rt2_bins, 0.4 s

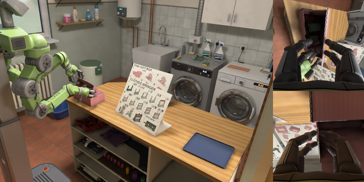R 529 -127 962, 91 0 -41, 0 100 2, 5, tips 18 -12 145, 18 10 144, -18 10 145, -18 -10 145. L 470 -16 1062, 56 0 -83, 83 0 56, 33, tips 18 25 146, 18 -24 146, -18 -24 146, -18 25 147. Base. Camera -492 -1377 1739, 71 56 -43, 64 -77 4

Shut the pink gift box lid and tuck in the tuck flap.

0 105 128 139 128 128 128 197 128 122 129 128 134 130 128 134 129 128 122 129 127 128 127 128 128 128 190 128 128 128 128 128 128 128 128 128 128 128 128 128 128 128
